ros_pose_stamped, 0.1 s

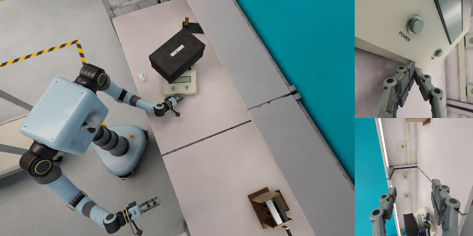R 591 -188 1044, 66 72 -23, -16 -17 -97, 62. L 438 475 838, 31 83 -47, 44 31 84, 0. Camera 649 -56 2103, -13 28 -95, 92 40 -1
right_pose: {position: {x: 0.5911, y: -0.1883, z: 1.0440}, orientation: {x: -0.732, y: 0.284, z: -0.225, w: 0.578}}
right_gripper: {position: 0.0623}
left_pose: {position: {x: 0.4375, y: 0.4748, z: 0.8376}, orientation: {x: 0.281, y: 0.809, z: 0.515, w: 0.013}}
left_gripper: {position: 0.0000}

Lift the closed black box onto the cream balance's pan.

right_pose: {position: {x: 0.5907, y: -0.1876, z: 1.0446}, orientation: {x: -0.732, y: 0.283, z: -0.225, w: 0.577}}
left_pose: {position: {x: 0.4276, y: 0.4833, z: 0.8372}, orientation: {x: 0.284, y: 0.807, z: 0.518, w: 0.012}}
